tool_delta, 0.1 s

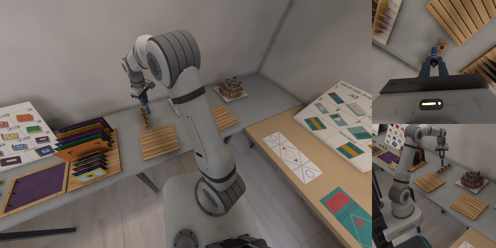R -241 502 545, -1 100 0, -35 0 -94, 19. Camera 1482, 0 79 61, 100 0 0

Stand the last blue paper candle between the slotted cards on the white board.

R523451486500500499481
